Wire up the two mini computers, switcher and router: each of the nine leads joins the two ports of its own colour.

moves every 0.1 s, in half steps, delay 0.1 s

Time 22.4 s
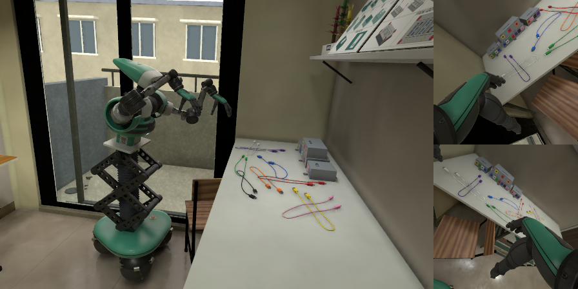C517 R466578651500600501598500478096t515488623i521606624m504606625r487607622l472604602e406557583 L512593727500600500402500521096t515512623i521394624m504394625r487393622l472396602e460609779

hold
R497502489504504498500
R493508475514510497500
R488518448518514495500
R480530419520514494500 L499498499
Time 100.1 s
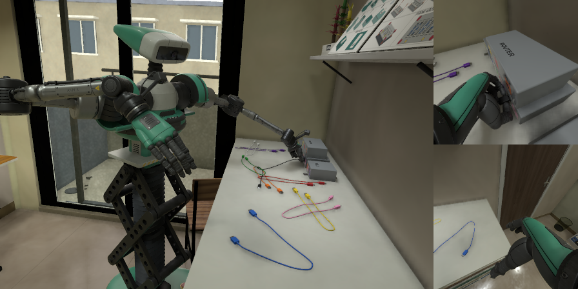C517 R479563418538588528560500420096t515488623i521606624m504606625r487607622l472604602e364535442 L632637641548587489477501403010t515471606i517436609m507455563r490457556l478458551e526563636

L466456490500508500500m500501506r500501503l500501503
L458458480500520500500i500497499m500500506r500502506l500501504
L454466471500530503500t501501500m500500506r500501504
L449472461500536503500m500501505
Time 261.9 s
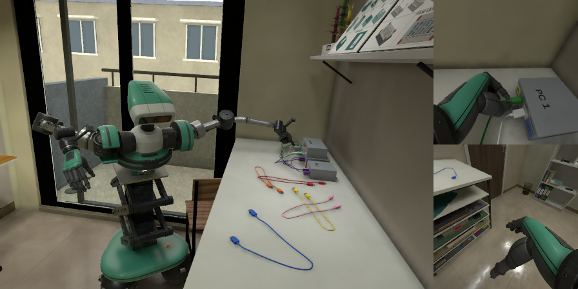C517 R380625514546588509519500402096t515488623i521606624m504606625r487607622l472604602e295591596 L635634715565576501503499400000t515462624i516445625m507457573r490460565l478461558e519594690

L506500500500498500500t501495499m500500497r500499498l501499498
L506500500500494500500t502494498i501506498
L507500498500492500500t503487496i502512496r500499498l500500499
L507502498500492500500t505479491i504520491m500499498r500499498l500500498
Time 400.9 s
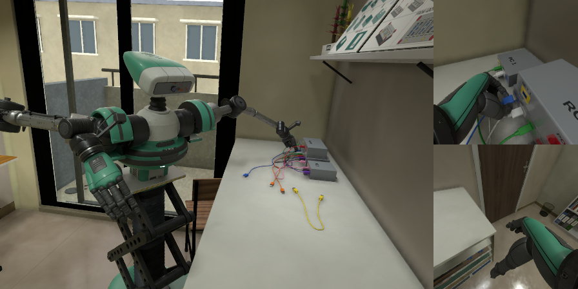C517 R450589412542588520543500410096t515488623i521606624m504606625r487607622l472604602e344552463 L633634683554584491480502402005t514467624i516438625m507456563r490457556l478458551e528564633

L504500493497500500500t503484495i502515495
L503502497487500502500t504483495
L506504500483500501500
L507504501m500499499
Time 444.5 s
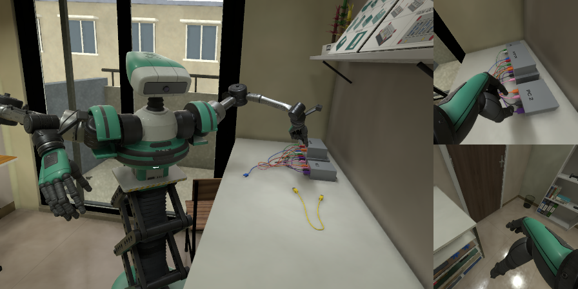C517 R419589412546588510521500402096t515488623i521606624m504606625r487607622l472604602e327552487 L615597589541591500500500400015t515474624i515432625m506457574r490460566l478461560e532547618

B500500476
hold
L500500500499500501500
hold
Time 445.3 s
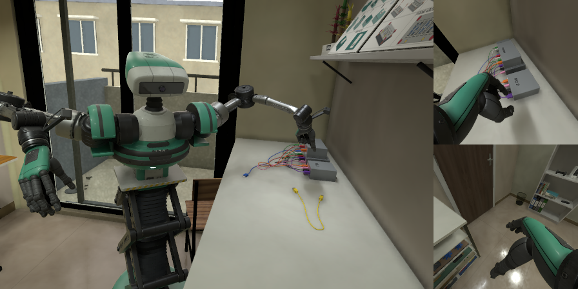C517 R408589414547588506513500401096t515488623i521606624m504606625r487607622l472604602e323552496 L618597574541591498497500400015t515474624i515432625m506457574r490460566l478461560e539548609

L497502486500462500500e531488458
L492502485500462500500e528488458
L491500483500462500500e527490457
L489502482499462501500e525492455
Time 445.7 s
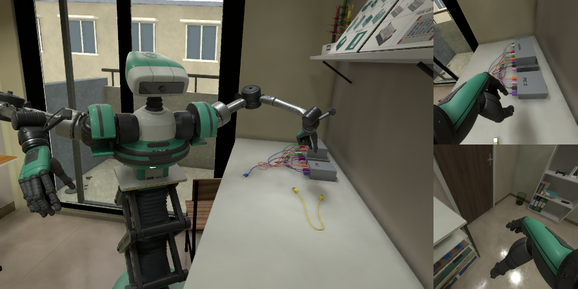C517 R408589413546588506513500401096t515488623i521606624m504606625r487607622l472604602e323552496 L617597571540591510525500403015t515474624i515432625m506457574r490460566l478461560e545546600

L491502481499462501500e522490455
L489502479500462500500e519486453
L489502479500462500500e517484453
L488502478499462501500e514482450
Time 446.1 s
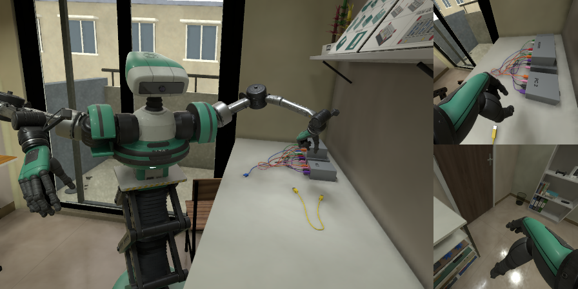C517 R408589413546588506513500401096t515488623i521606624m504606625r487607622l472604602e323552496 L615598567535591521552500414015t515474624i515432625m506457574r490460566l478461560e550544590

L486502476499462501500e511480447
L485504475500464500500e508478445
L486502474500464500500e505480445
L486502474500462500500e505484445
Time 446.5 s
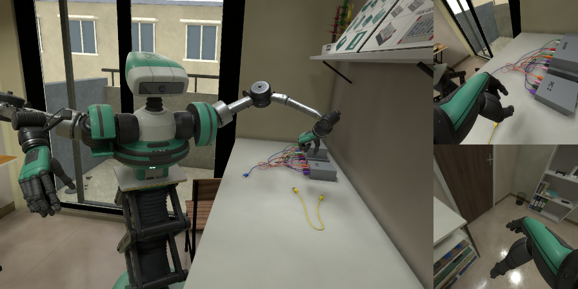C517 R408589414546588506513500401096t515488623i521606624m504606625r487607622l472604602e323552496 L611599562527591530574500432015t515474624i515432625m506457574r490460566l478461560e553539579

L486504474499462501500e503486443
L485510472500462500500e502490445
L482520472501462499500e504496446
L479540467503464500500e507508452
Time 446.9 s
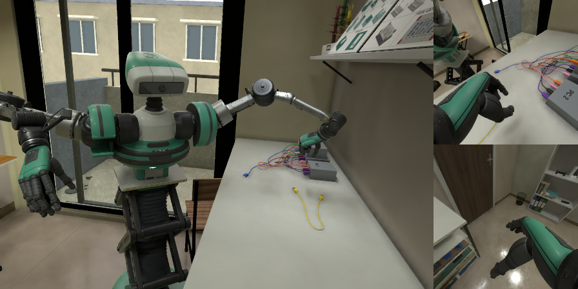C517 R408589413546588506513500401096t515488623i521606624m504606625r487607622l472604602e323552496 L608600556518591537590500456015t515474624i515432625m506457574r490460566l478461560e553536566

L476560464504464498500e514524461
L473580461507464498500
L473590461508464500500
L473592461508466500500
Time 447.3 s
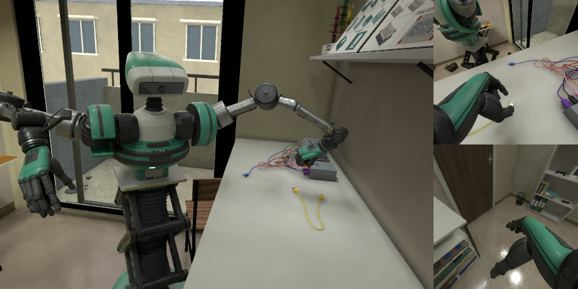C517 R408589413547588506513500401096t515488623i521606624m504606625r487607622l472604602e323553496 L602612549508589545598500482015t515474624i515432625m506457574r490460566l478461560e556541557

L473586464507470498500
L482552478503480500500
L493518493
hold
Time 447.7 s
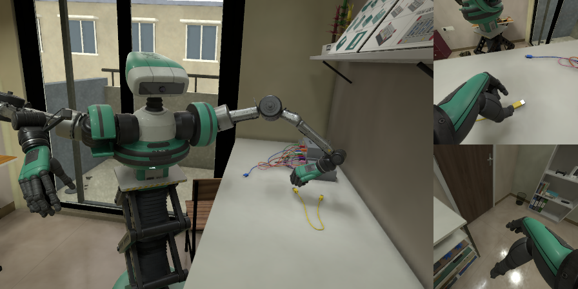C517 R408589413546588506513500401096t515488623i521606624m504606625r487607622l472604602e323553496 L597629542498586551600500503015t515474624i515432625m506457574r490460566l478461560e559551550

hold
hold
hold
L503498500
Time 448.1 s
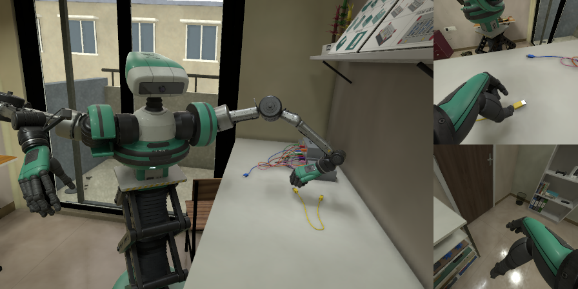C517 R408589413547588506513500401096t515488623i521606624m504606625r487607622l472604602e323553496 L596630542498587550600500504015t515474624i515432625m506457574r490460566l478461560e560551551

hold
hold
hold
L500518508
L502534515
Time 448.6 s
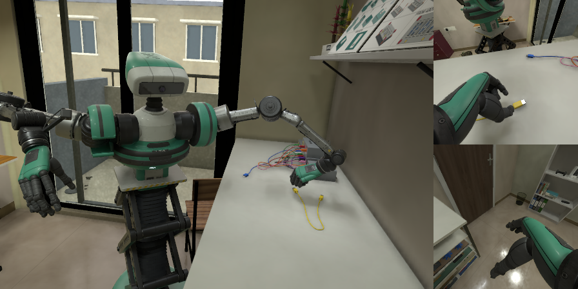C517 R408589413547588506513500401096t515488623i521606624m504606625r487607622l472604602e323553496 L597629542498587550600500504015t515474624i515432625m506457574r490460566l478461560e560551551

L502538518501498499500
L502532515
L502526513500498500500
L502520510
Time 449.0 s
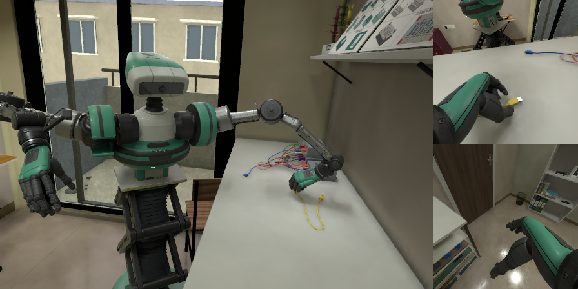C517 R408589413546588506513500401096t515488623i521606624m504606625r487607622l472604602e323553496 L597637545498586550600500504015t515474624i515432625m506457574r490460566l478461560e561555551

L502514507
L500508506
hold
hold
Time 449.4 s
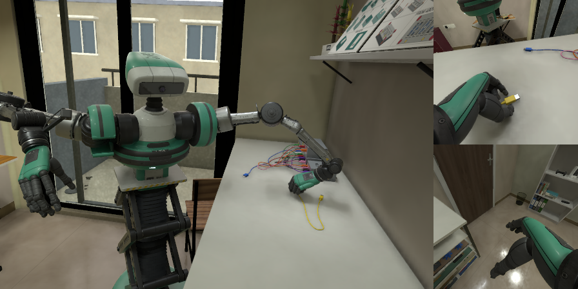C517 R408589413547588506513500401096t515488623i521606624m504606625r487607622l472604602e323553496 L597640547498586550600500505015t515474624i515432625m506457574r490460566l478461560e561557551

Lt500495500i500505500
Lt500493500i500508500
Lt500496499i500504499m500500499l500500499
Lt501491498i501508498m500500497r500500497l501499498
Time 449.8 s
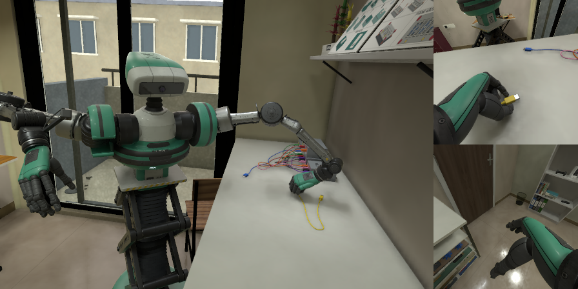C517 R408589413547588506513500401096t515488623i521606624m504606625r487607622l472604602e323553496 L597640547498586550600500505008t515470624i515437625m506457574r490460566l478461560e561557551

Lt501489497i502510497l501499497
Lm500500497r500500497
Lm500500497r500500497l501500498
Lm500500497r500500497l500500498
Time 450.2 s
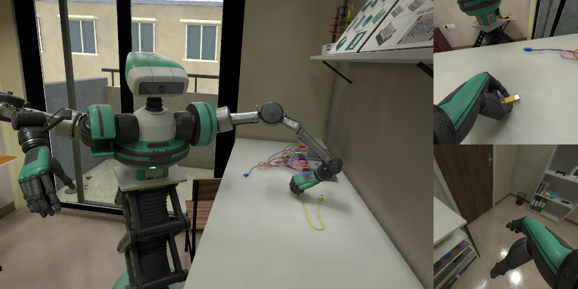C517 R408589413547588506513500401096t515488623i521606624m504606625r487607622l472604602e323553496 L597640547498586550600500505002t516466623i517441624m506457571r490460563l479460557e561557551

Lm500500497r500500497l500500498
Li500508498m500500497r500500497l500500498
hold
Lt501491498m500500497r500499498l500499498
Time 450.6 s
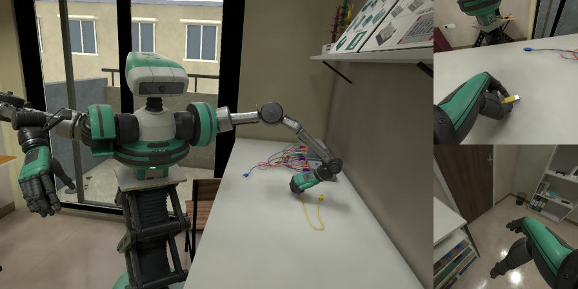C517 R408589413547588506513500401096t515488623i521606624m504606625r487607622l472604602e323553496 L597640547498586550600500505002t516466623i516441625m506456567r490460559l479460554e561557551

Li502509497m500500497l500499498
hold
Lm500499498r499499499l500499499
hold
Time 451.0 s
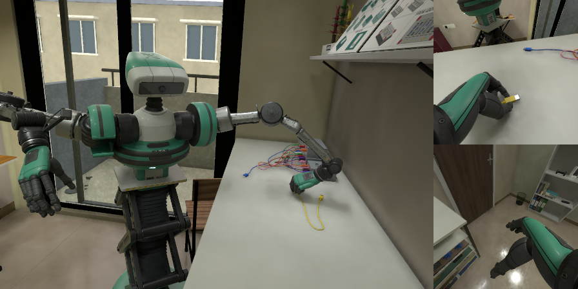C517 R408589413547588506513500401096t515488623i521606624m504606625r487607622l472604602e323553496 L597640547498586550600500505002t516466624i516441625m506456564r490459557l478459552e561557551

L500496500
L500488500t501490497r500499499
L495472520499502499500
L486454553497508500500
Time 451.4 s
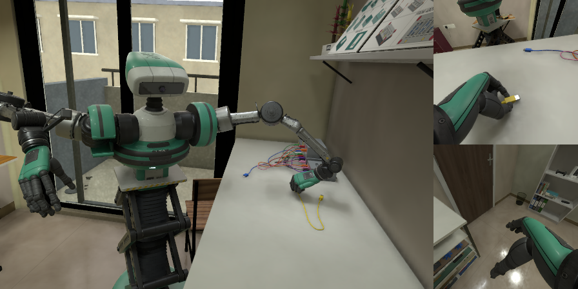C517 R408589413546588506513500401096t515488623i521606624m504606625r487607622l472604602e323553496 L597638547498586550600500505003t516466624i517441625m506455563r490458556l478459551e561556551

L482442579494514500500
L482440587494518500500e470430570
L482444590496518502500e465434558
L487446591497520503500e461440548
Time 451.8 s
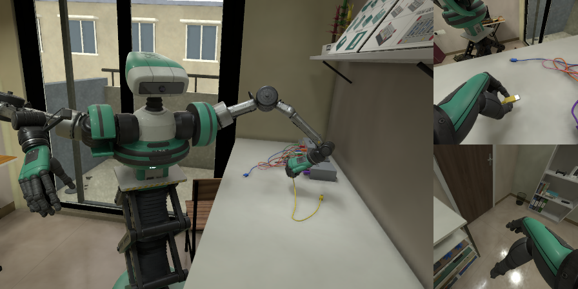C517 R408589414547588506513500401096t515488623i521606624m504606625r487607622l472604602e323553496 L594626564504589546600499494003t515466624i517441625m506455563r490458556l478458551e557543566

L491448592499520501500e459446541
L495452596499522501500e459450536
L501456599499524501500e460456531
L504464602499524501500e464466527
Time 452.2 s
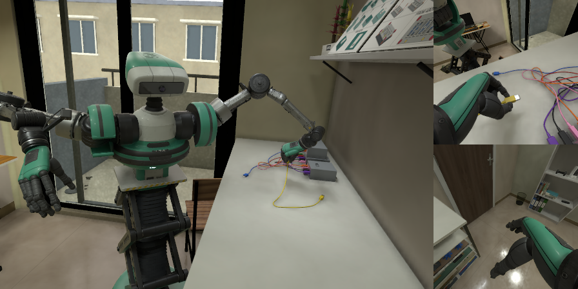C517 R408589413547588506513500401096t515488623i521606624m504606625r487607622l472604602e323552496 L593616584510590542598500478003t515466624i517441625m506455563r490458556l478458551e548531576

L508470603500526500500
L514476603503526500500
L518480604503526500500
L520482605503528500500
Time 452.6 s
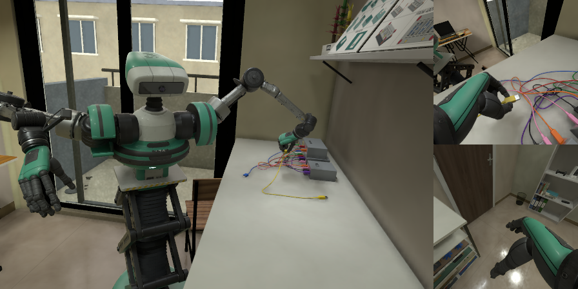C517 R408589413547588506513500401096t515488623i521606624m504606625r487607622l472604602e323552496 L595611606517590539592500461003t515466624i517441625m506455563r490458556l478458551e541525582

L522482605501528499500
L522482605501528499500
L525484605503528500500
L527484604503530500500
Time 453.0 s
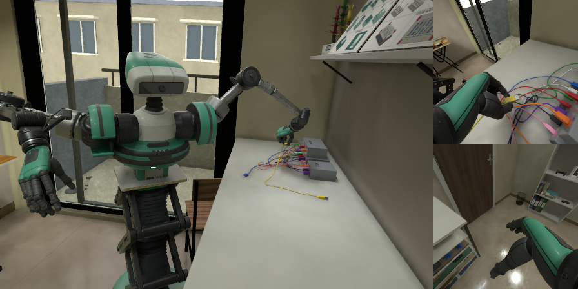C517 R408589414547588506513500401096t515488623i521606624m504606625r487607622l472604602e323552496 L600607628525590535582500443003t515466624i517441625m506455563r490458556l478458551e537524588

L528486605501532499500
L528486605503534497500
L529488601503536497500
L529490589503538497500
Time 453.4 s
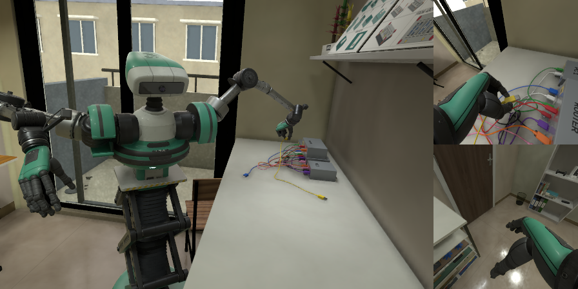C517 R408589413547588506513500401096t515488623i521606624m504606625r487607622l472604602e323552496 L606605650532590528566500425003t516466624i517441625m506455563r490458556l478458551e535526594

L528492575504540498500
L524492560504540498500
L520492546503538497500
L520492537501538496500
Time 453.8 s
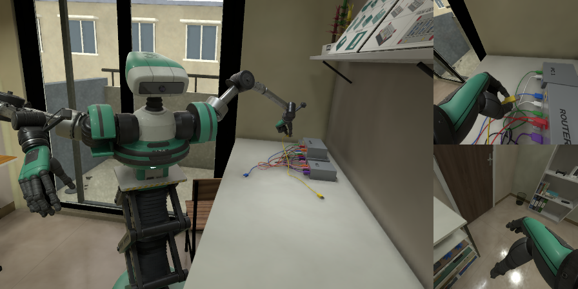C517 R408589414547588506513500401096t515488623i521606624m504606625r487607622l472604602e323552496 L611605665540590518542500409003t516466624i517441625m506455563r490458556l478458551e532529601

L518494530501538496500
L517496526503538497500t502490497r500499499
L518498525501538496500
L521500525501538496500
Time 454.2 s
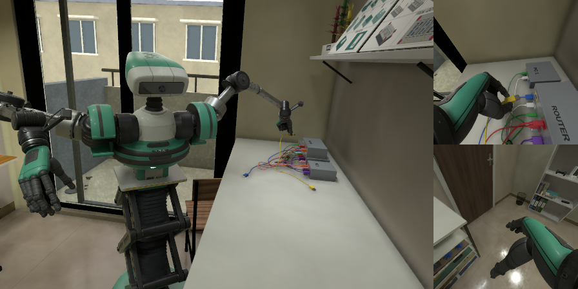C517 R408589414547588506513500401096t515488623i521606624m504606625r487607622l472604602e323552496 L615604670545589507515500401003t516466624i517441625m506455563r490457556l478458551e527531607

L526502524501536493500
L534502526500536492500
L538526521500528492500
L536564514500514492500
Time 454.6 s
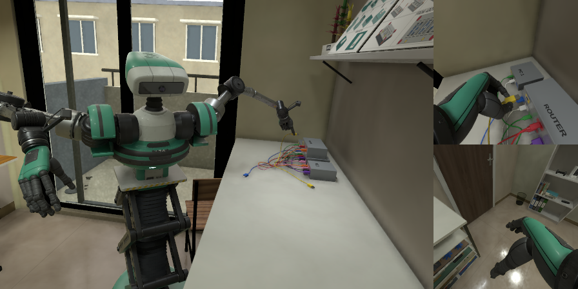C517 R408589413547588506513500401096t515488623i521606624m504606625r487607622l472604602e323552496 L622605676549587494488499401003t516466624i517441625m506455563r490457556l478458551e522538616

L531576504501504493500
L520554499
L507526498
L500506500
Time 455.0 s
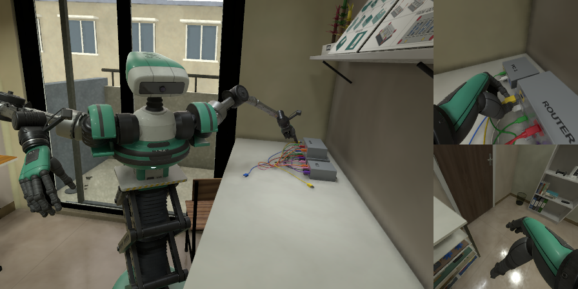C517 R408589414546588506513500401096t515488623i521606624m504606625r487607622l472604602e323552496 L627619676552585492484500401003t516466624i517441625m506455563r490457556l478458551e528549618

hold
hold
hold
hold
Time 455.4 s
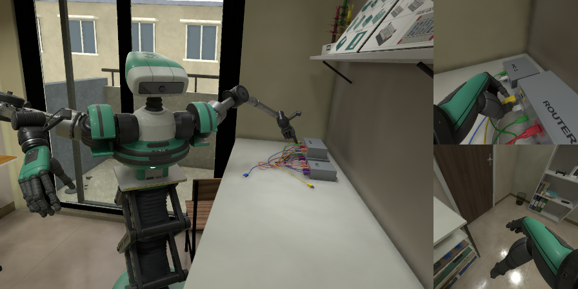C517 R408589414547588506513500401096t515488623i521606624m504606625r487607622l472604602e323552496 L627619677552585492484500401003t516466624i517441625m506455563r490457556l478458551e528549618

L503502500t502488496i501511496
L503504500t502485495i501514495
L504504501i502514495
L504502501t502485495
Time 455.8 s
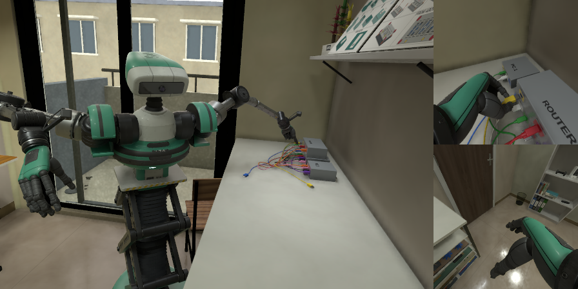C517 R408589414547588506513500401096t515488623i521606624m504606625r487607622l472604602e323552496 L628620676552585492484500401002t516465624i516441625m507455563r490457556l478458551e529550618

L504500501
L503500500
hold
hold
hold
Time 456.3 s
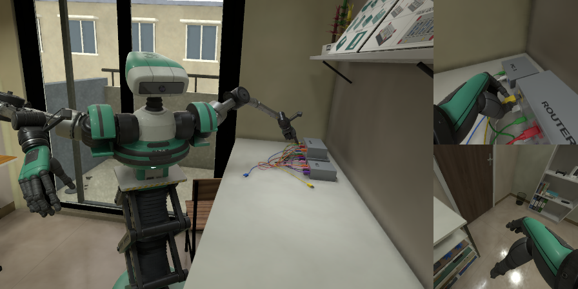C517 R408589414547588506513500401096t515488623i521606624m504606625r487607622l472604602e323552496 L629620677552585492484500401002t517465624i516441625m507455563r490457556l478458551e530551618

L503498500500504500500
L506498500500506500500
L506498500500504500500
L504498498
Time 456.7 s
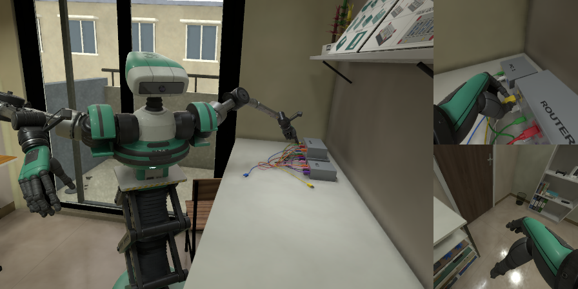C517 R408589414547588506513500401096t515488623i521606624m504606625r487607622l472604602e323552496 L629620677552585491482500402002t517465624i516441625m507455563r490457556l478458551e529552618

L503500497504500498500
L503502494507500498500
L503500497
L504496498
